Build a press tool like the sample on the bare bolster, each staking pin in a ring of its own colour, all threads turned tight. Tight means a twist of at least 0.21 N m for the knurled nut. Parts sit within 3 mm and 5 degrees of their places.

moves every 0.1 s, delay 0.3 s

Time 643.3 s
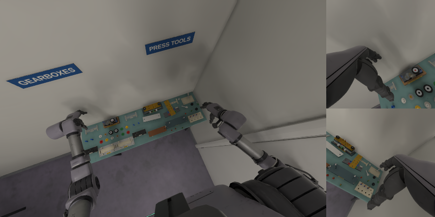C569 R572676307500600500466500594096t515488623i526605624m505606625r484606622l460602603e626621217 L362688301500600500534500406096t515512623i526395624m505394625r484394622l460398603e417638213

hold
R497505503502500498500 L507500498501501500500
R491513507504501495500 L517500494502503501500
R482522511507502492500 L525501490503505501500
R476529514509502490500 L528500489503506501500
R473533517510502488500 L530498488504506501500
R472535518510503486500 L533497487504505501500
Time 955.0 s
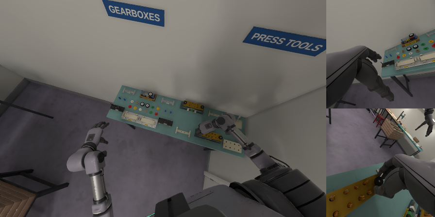C569 R575713284499600502410500457030t515525624i523570625m505569625r489540566l473538559e618634226 L413676275501597523511523403096t515512623i526395624m505394625r484394622l460398603e445650168

R501500500498509499500t501507498i500498499m500498499r500500499l500500499
R501500499499536499500t501514496i500494498m500495497r500500497l500500497
R502500498499553499500t501518495i499491498m500493497
R501499498499558500500t502516495r500500497l500500498
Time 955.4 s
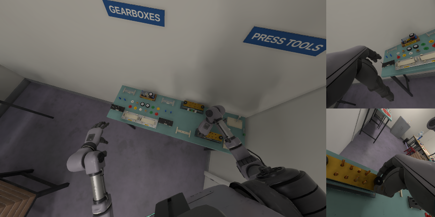C568 R575711286498600501450500413025t515527624i522567625m505565625r489540566l473538559e601643233 L412674277501597523510523403096t515512623i526395624m505394625r484394622l460398603e444648170

R500499498499560500500t504517495i499491498m500492497r500500497l500500498
R500499497500560501500l500500498
R499500498500561501500r500500497l500500498
R499500498500560501500m500493498l500501498
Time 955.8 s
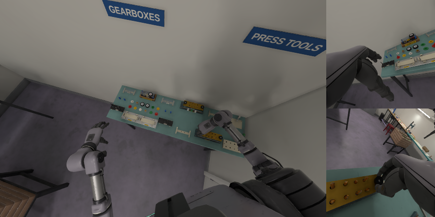C569 R575713284500600500409500458020t513530623i522566625m505565624r489540563l473538556e617635226 L413676275501597523511523403096t515512623i526395624m505394625r484394622l460398603e444650168

R498499498500558501500r500501497l500501498
R498499498500557500500
R497500499500557500500t504517495r500501498l500501498
R497500499501558500500
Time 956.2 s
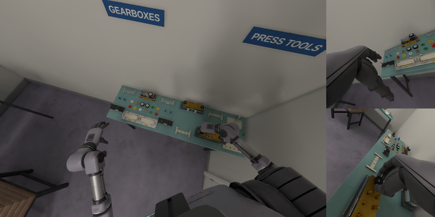C569 R575713284500600499408501540020t514530623i522566625m505564624r489540559l473538554e625627211 L413676275501597523511523403096t515512623i526395624m505394625r484394622l460398603e444650168

R497499500501548500500
R497499500501527499500t504516495r500501499l500501499
hold
hold
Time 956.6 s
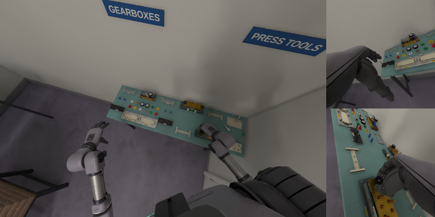C569 R575713284499600499464501593020t514530624i522566625m505564625r488541557l472540551e606633190 L413676275501597523511523403096t515512623i526395624m505394625r484394622l460398603e444650168

hold
R498500501500523500500t505515496i499492498r500501500
R498500501500546500500m500494498
R496500501500560500500
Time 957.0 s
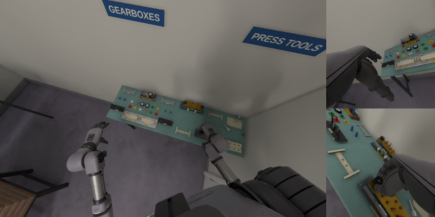C569 R575713284500600500487500599020t514530624i522566625m505564625r488542556l472540550e598636186 L413676275501597523511523403096t515512623i526395624m505394625r484394622l460398603e444650168

R498499502500561500500m500495498
R498499502500560500500t503514496
R498499503500557499500t503510497i499494498m500497498
R498499503500538499500t501504499i500498499m500499499
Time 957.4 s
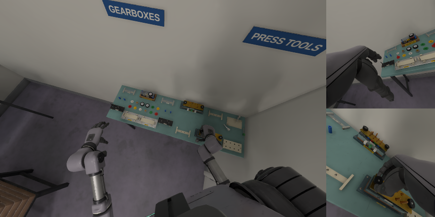C569 R575713284500600499536501593020t515530624i522566625m505563625r488543556l472540550e583640185 L413676275501597523511523403096t515512623i526395624m505394625r484394622l460398603e445650168

R499499503500511499500t501500500i500501500m500500501
R499500502500480500500t501500500m500500501
R499500501500456500500t501500500i500501500
R500500499501444500500t501500500i500502500m500500499
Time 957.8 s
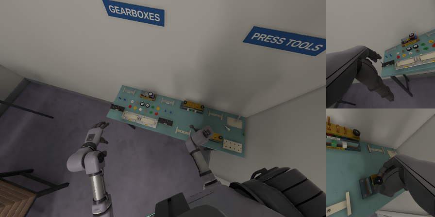C569 R575713284499600500588501547022t515529624i522566625m505564624r488543556l472540550e568647194 L413676275501597523511523403096t515512623i526395624m505394625r484394622l460398603e445650168

R500500499501442501500t500498500i500503500m500502499
R500499499501442501500i500501501m500502499
R501499499501441501500i500500501
R501499499500443501500i500499500m500501500r500499501l500500501
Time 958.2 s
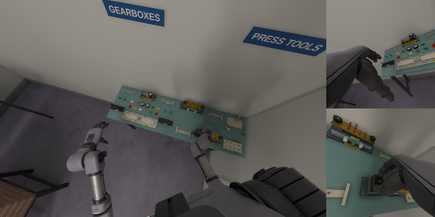C569 R574713284500600499556501583025t516527624i522568625m505566626r488543556l472540550e577643187 L413676275501597523511523403096t515512623i526395624m505394625r484394622l460398603e444650168

R501499500500442501500t499499500i500500499m500501500r500498505l500499504
R501499501500443501500r500497506l501497505
R501500500500443501500i500501500r500498506l501498506
R501500500500442501500t500499500r500499505
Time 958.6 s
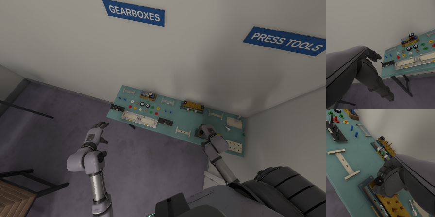C569 R574713284500600500478501598028t516526624i522569626m505568625r488543556l472540551e600635188 L413676275501597523511523403096t515512623i526395624m505394625r484394622l460398603e444650168

R501499500499441501500m500501500l500500503
R500498500499442501500r500500502l500500502
R500499500499440501500r500500501
R500500500499440501500
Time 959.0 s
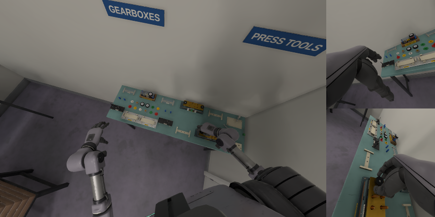C569 R575713284501600501414500551029t515525624i522569625m505569625r489540564l473538557e622627206 L413676275501597523511523403096t515512623i526395624m505394625r484394622l460398603e444650168

R500499501498439500500
R500499501498441499500t500504500i500496500m500497500
R500499501499442499500m500496500
R499499500498460499500t500504500i500496500
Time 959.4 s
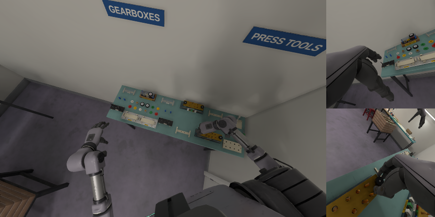C569 R575713284500600502404500472030t515524624i522569625m505570625r489540566l473538559e621632223 L413676275501597523511523403096t515512623i526395624m505394625r484394622l460398603e445650168

R500499499498483499500t500501500i500499500m500501500
R501500499498514499500t501507498i500497499m500499499r500500499l500500499
R501501499499541499500t501515496i499493498m500495498r500500497l500500497
R501500498499556499500t502519494i499491497m500492497
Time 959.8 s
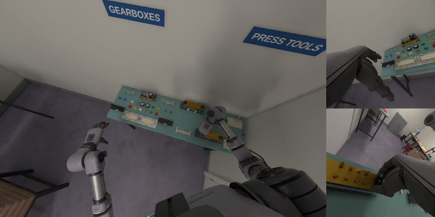C568 R575711286498600501448500415024t515527624i522567625m505566625r489540566l473538559e602643233 L412674277501597523510523403096t515512623i526395624m505394625r484394622l460398603e444648170

R500499498499559500500t503517495m500494498r500500497l500500498
R499499498500560501500t504517495i499490497m500492498r500500497l500500498
R499499498500561501500m500493498l500500498
R499500499500561501500r500500497l500500498
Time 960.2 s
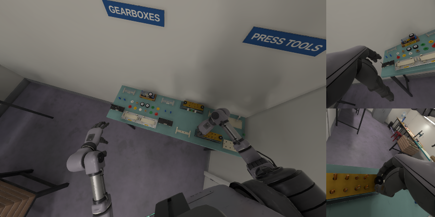C569 R575713284500600500418500443021t514530624i522566625m505565624r489540563l473538557e613638228 L413676275501597523511523403096t515512623i526395624m505394625r484394622l460398603e444650168

R499500499500561501500l500501498
R498499499501560500500r500501497l500501498
R498499499501558500500
R498499500501556500500l500501498
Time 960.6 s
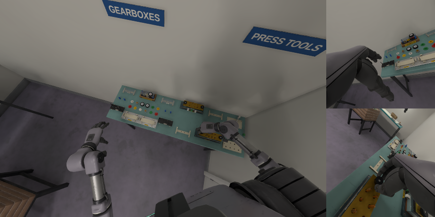C569 R575713284500600499403501523020t514530624i522565625m505565624r489540560l473538554e625627215 L413676275501597523511523403096t515512623i526395624m505394625r484394622l460398603e444650168

R498500500500558500500r500501499
R498500501500558500500
R498500501501560499500
R498499501501560499500r500501499l500501500
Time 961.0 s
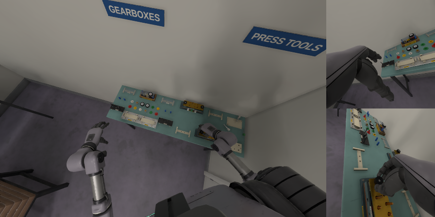C569 R575713284500600499449501586020t514530624i522565625m505565624r488541557l473539552e611632194 L413676275501597523511523403096t515512623i526395624m505394625r484394622l460398603e444650168

R499499502500559499500
R499499502500561499500
R499499502500561499500t504517495i499491498
R500499502500546499500t502508498i500496499m500497499
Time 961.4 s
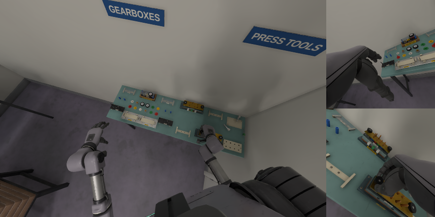C569 R575713284499600499528501596020t514530624i522565625m505565624r488542556l472540551e586640185 L413676275501597523511523403096t515512623i526395624m505394625r484394622l460398603e445650168

Rt501500500i500501500m500499500
R500500500500492499500t501499500m500500499
R500500499500465500500i500502500m500501500
R500500499500448500500t501500500
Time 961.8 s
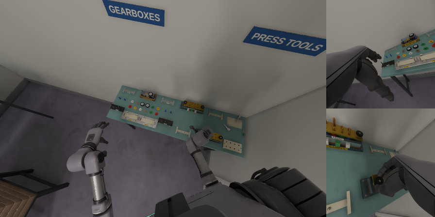C568 R574712286499600500587501549021t513530624i522565625m505565624r488543555l472541551e568645195 L412674277501597523510523403096t515512623i526395624m505394625r484394622l460398603e444648170

R501500499501442500500t500499500i500502500m500501500
R500499499501441501500t500498500i500502500m500501500
R501499499501441501500i500501500
R501499500501441501500i500499500
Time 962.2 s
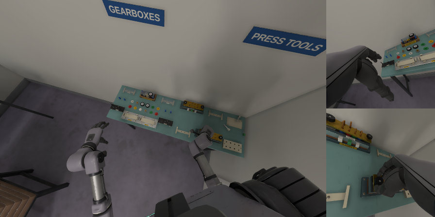C569 R574713284500600499563501578025t514527624i522567625m505567625r488543555l472541551e575643188 L413676275501597523511523403096t515512623i526395624m505394625r484394622l460398603e445650168

R501499500501442501500t500499500i500499500r500499503l500499503
R501499500500443501500t500499500i500501500m500501500r500499505l500499504
R500499500500444501500r500499505l500499504
R500500501499442501500r500499506l500499504
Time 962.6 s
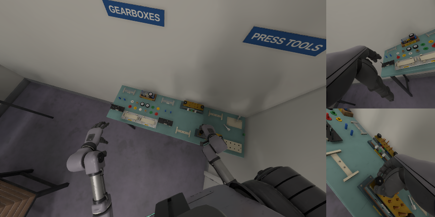C569 R574713284500600500486500599027t514526624i522568625m505568625r488543555l472541551e597636187 L413676275501597523511523403096t515512623i526395624m505394625r484394622l460398603e444650168

R500499501499442501500t501499500r500499505l500499504
R500499501499441501500t501503500i500498500m500498500r500499504l500499503
R501499500499441501500t500504500i500496500m500496500l500499502
R500498500499451501500t500504500r500500501
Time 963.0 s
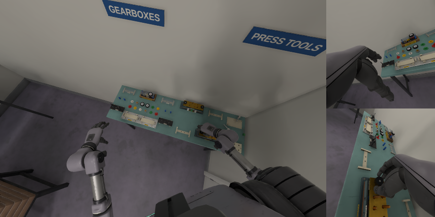C569 R575713283501600500419500559029t514525624i522569625m505569625r489541562l473539556e621628203 L413676275501597523511523403096t515512623i526395624m505394625r484394622l460398603e444650168

R500498500499474501500t500501500i500501500m500501500
R500500499498501501500t501507498i500498499m500499499r500500499l500500499
R500501499498529500500t501515496i500494498m500495498r500500497l500500497
R499500499499547500500t502518494i499492498m500492497
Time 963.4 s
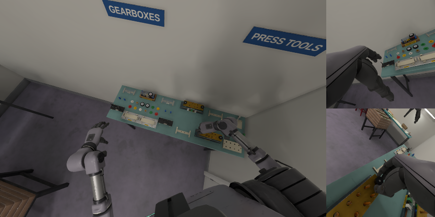C569 R575713284500600501401500485024t515528624i522567625m505566625r489540566l473538559e623630221 L413676275501597523511523403096t515512623i526395624m505394625r484394622l460398603e445650168

R499500499500554500500r500500497l500500498
R498500500500555500500t504517495i499492498m500492498r500500497l500500498
R498500500500556500500t505516495l500500498
R498500501501556500500t506517495r500500497l500500498
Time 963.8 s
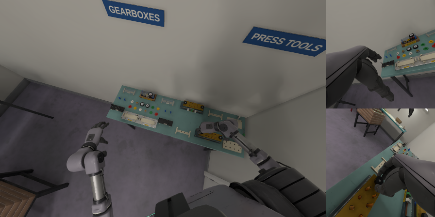C569 R575713284500600500401500513021t513530623i522566624m505565624r489540563l473538557e625627217 L413676275501597523511523403096t515512623i526395624m505394625r484394622l460398603e444650168

R498500500501556500500t508517495m500492497l500501498
R497500499501556500500t509517495i499491498m500494498r500501497l500501498
R497500499500555500500
R497500500500556499500t509516495m500495498r500501498l500501498
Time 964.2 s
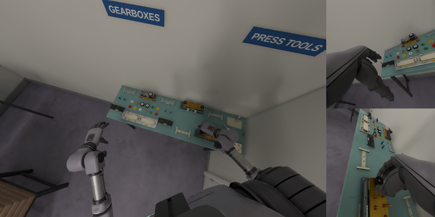C569 R575713284500600499437501577019t510531623i522566625m505563624r489540560l473538555e615630197 L413676275501597523511523403096t515512623i526395624m505394625r484394622l460398603e444650168

R497500501500556499500
R499500501500556499500t508515496i499493498r500501499
R501500501500555499500t505515496m500492497r500502499l500501499
R501500501500546498500m500492497
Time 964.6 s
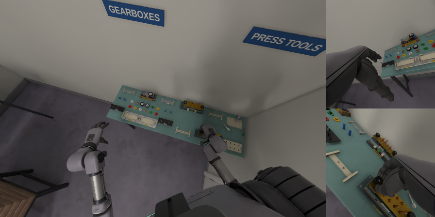C569 R575713284499600499509501600020t513530624i522566625m505565625r488541557l473539552e592638185 L413676275501597523511523403096t515512623i526395624m505394625r484394622l460398603e445650168

R501500500499526498500
hold
Rt500512496i500497499m500490496
hold
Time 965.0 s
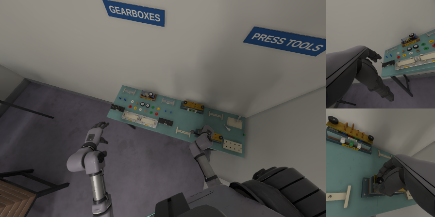C568 R574712286499600500573501568019t517531624i522563624m505566625r488543555l472540551e572643191 L412674277501597523510523403096t515512623i526395624m505394625r484394622l460398603e444648170

Rt499506498i500499499m500495498
Rt500501500i500499500m500499500
R503501497500491500500t501500500i500501500m500501500
R502501497500475500500t501500500
R502501497500461500500t500500499i500501500m500501500
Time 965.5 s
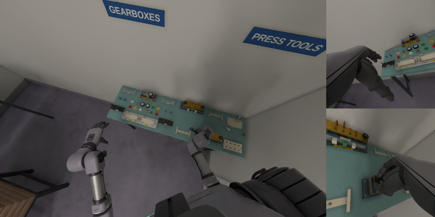C568 R574712286499600500578500563019t518531624i522563624m505567625r488543555l472540551e570644192 L412674277501597523510523403096t515512623i526395624m505394625r484394622l460398603e444648169

R502501498500455500500t499500500m500502500
R501500499500453500500t499497500i500503500m500504500
R500499499500454501500t498497500m500502500
R500499500501454501500i500502500
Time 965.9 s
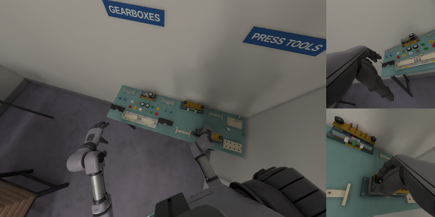C569 R574713284500600500557500582023t520529624i522565624m505568625r488543555l472540551e576643187 L413676275501597523511523403096t515512623i526395624m505394625r484394622l460398603e445650168

R501499500501454501500t499498500r500499502l500499502
R501499500501462501500t499498500r500498504l500499503
R500499500501479501500t499498500r500498504l500499504
R499499500t498498500i500502500r500499505l500499504
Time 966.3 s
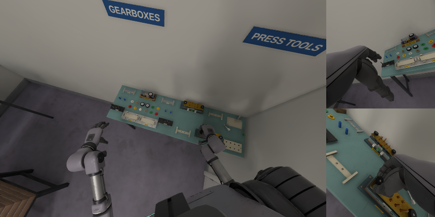C569 R574713284500600499497501600028t518526624i522568624m505570625r488543555l472540551e594637186 L413676275501597523511523403096t515512623i526395624m505394625r484394622l460398603e444650168

Ri500502501r500499505l500499504
Rr500499505l500499504
Rt499499500
R500501500r500500502
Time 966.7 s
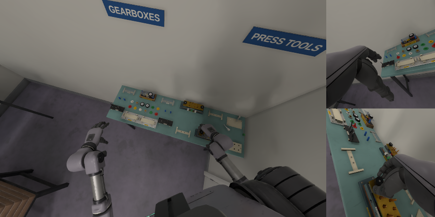C569 R574713284499600500463500593031t517524624i522569625m505570625r488541560l473539555e605634190 L413676275501597523511523403096t515512623i526395624m505394625r484394622l460398603e444650168

Rt499502501i500497500m500497500l500500501
R500501500t499506501i499494500m500493500
Rt500509500m500495500
Rt500506500i499494500m500495500
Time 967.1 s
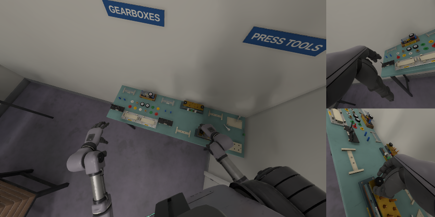C569 R574713284499600500463500593033t516523624i523570626m505570625r489540565l473538559e605633190 L413676275501597523511523403096t515512623i526395624m505394625r484394622l460398603e445650168

Rt500502499i500498499m500499499
Rt501515495i499492497m500493497r500500499l500500499
R500501499t503530489i499485495m500486494r500500497l500500497
Rt505540481i498479492m500481491
R500500500500509500500t504532487i499483494m500484493r500500497l500500498
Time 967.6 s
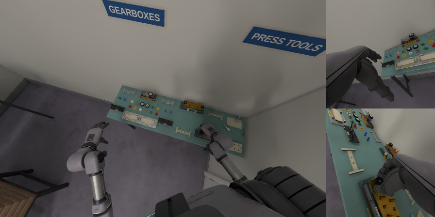C569 R574713284499600500463500593023t515527625i522565626m505565626r489540566l473538560e605634190 L413676275501597523511523403096t515512623i526395624m505394625r484394622l460398603e445650168

R500501500499529500500t503527490i499486495m500486494r500500497l500500498
R500501501499547500500t503528489i499485495m500485494l500500498
R500501500500554499500t505532486i499483494m500483493r500500497l500500498
R500500500500554499500t509536483i499482493m500481491l500501498
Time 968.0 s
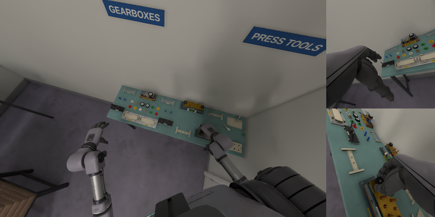C569 R574713284499600500466500594019t515530624i522564625m505565625r489540563l473538557e604634189 L413676275501597523511523403096t515512623i526395624m505394625r484394622l460398603e445650168

R501500500500556499500t513537483i499482493m500480491r500501497l500501498
R502500500499547499500t515537483m500480490l500501498
R502500499499527499500t516537482r500501498l500501498
hold
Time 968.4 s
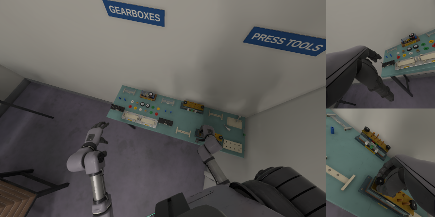C568 R574712286499600500534501594018t507531623i522563625m505565625r489540559l473538554e583639187 L412674277501597523510523403096t515512623i526395624m505394625r484394622l460398603e444648170

Rt518536483i499484494m500480491r500501499l500501499
hold
Rt510521493i499491497m500489496
Rt500502500i500499500m500499500r500499500
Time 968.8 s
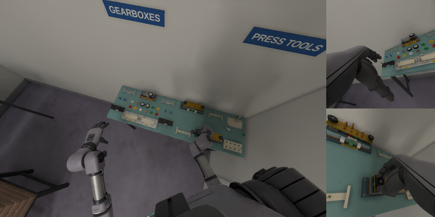C568 R574712286499600500569500572018t507531623i522562625m505565625r488542556l472540552e573643190 L412674277501597523510523403096t515512623i526395624m505394625r484394622l460398603e444648169

R501500498500491500500t499500500i500500499m500501500l500499500
R501501498500471500500t499500500i500500499
R501501498500454500500t500500499i500500499m500501500
R501500498500445500500i500500501m500501500
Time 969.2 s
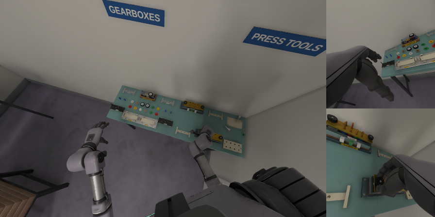C568 R574712286499600500569500572020t508529624i522563625m505565625r488542556l472540551e573643190 L412674277501597523510523403096t515512623i526395624m505394625r484394622l460398603e444648170

R501500499500445501500t499496499i500503500m500505500
R500500499500445501500t503493500i501506500m500508500r500499505l500499504
R499500499501454501500t505495501i501507500m500505500r500499506l500498505
R499500500501474501500t506498501i501507500r500500507l500498505
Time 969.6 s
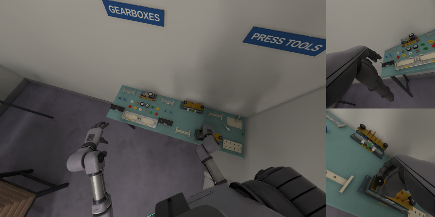C569 R574714284500600499522501597023t508528623i522566625m505566625r488541556l472539551e586639185 L413676275501597523511523403096t515512623i526395624m505394625r484394622l460398603e444650168

Rt504500501i500501501r500500505l500500504
Rt503501500i500501500r500500504l500500504
Rt503512498i500495499m500495499r500500501l500500501
R500500500t503526493i499488497m500488496r500500498l500500498
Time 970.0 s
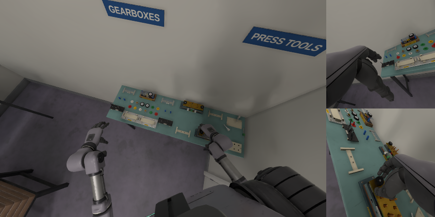C569 R575714284500600500463500593036t512522624i523573625m505572625r489540562l473537556e604634190 L413676275501597523511523403096t515512623i526395624m505394625r484394622l460398603e444650168

Rt504536486i499482496m500483494r500500497
Rt504533485i499485496m500486494r500500497l500500497
R499499502500510500500t504532485i499485496m500483494r500500497
R500499503500530500500t504533485i499485496r500500497l500500498
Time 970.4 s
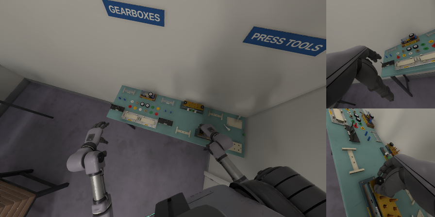C569 R575714283500600499462500593023t515530623i522568624m505567624r489541565l473537558e605634190 L413676275501597523511523403096t515512623i526395624m505394625r484394622l460398603e445650168

R499500503500546500500i499484495m500482493r500500497l500500498
R500500502500554499500t506533484i499485495r500501497l500501498
R500500502500555499500
R501500502500556499500t512533484m500483493r500501498l500501498
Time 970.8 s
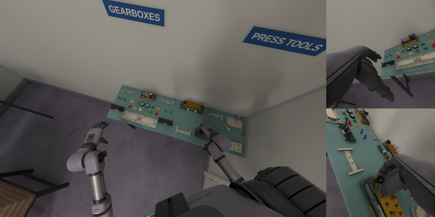C569 R574714283499600499479501598019t514532623i522566624m505567624r489541561l473538555e600635188 L413676275501597523511523403096t515512623i526395624m505394625r484394622l460398603e445650168

R501499501501545499500
R498499502500526499500t516533484i499485495m500487494r500501498l500501498
Ri499483494m500492496r500501499
hold
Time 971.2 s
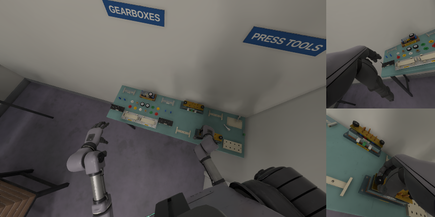C568 R575712285499600499552501586017t507533622i522565624m505563623r488542557l473539553e578640188 L413675277501597523510523403096t515512623i526395624m505394625r484394622l460398603e444648170

Rt517531485l500501500
Rt510518493i499490497m500496498
R495499504t501502500i500499500m500499500l500499500
R495500504501490501500t500499500i500501500m500501500l500499500
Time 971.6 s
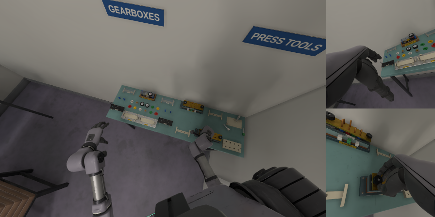C569 R575714283500600499569500572013t508535622i522566624m505560622r488543556l472540551e573644188 L413676275501597523511523403096t515512623i526395624m505394625r484394622l460398603e444650168

R495500503500470501500
R496500502500453501500t502500500i500501500
R496500502500446501500t501500500i500501500m500500499
R496500502501444502500t500497499i500504500m500503499
R497500500501445502500t504493501i501507501m500505501r500498504l500499504
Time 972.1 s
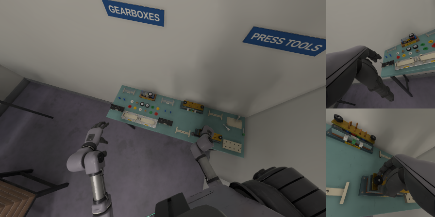C569 R575714283500600499556500583018t506532622i522568624m505562623r488543556l472539551e577642186 L413676275501597523511523403096t515512623i526395624m505394625r484394622l460398603e444650168

R499499500501454501500t507492501i501508501m500506502r500497506l500499505
R499499500501475501500t508493502i500503501m500506503r500498507l500500506
R499499500t505496501i500499500m500502501r500500506l500499505
Rt502500501i500497500r500500504
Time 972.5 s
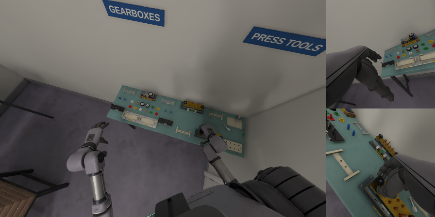C568 R574712285500600499484501599028t508527622i523572625m505567623r488542557l473539552e597635188 L413674277501597523510523403096t515512623i526395624m505394625r484394622l460398603e444648170

Rt500504500m500497500
Rt499507500i500495500m500494500r500500501
Rt499509500i499492500m500491500
Rt500509500i499490500m500495500
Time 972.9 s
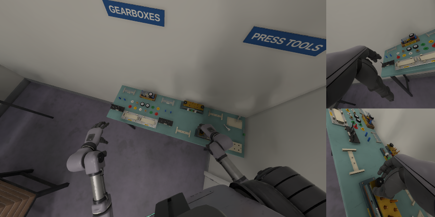C568 R574712285499600500463499593037t516521624i523574625m505572625r489540565l473537559e604632191 L412674277501597523510523403096t515512623i526395624m505394625r484394622l460398603e444648170

Rt500499500i500495500m500499500
R500501500t501512496i500497498m500494497r500500499l500500499
Rt503527490i499491496m500486494r500500497l500500498
Rt503528489i499491496l500500497
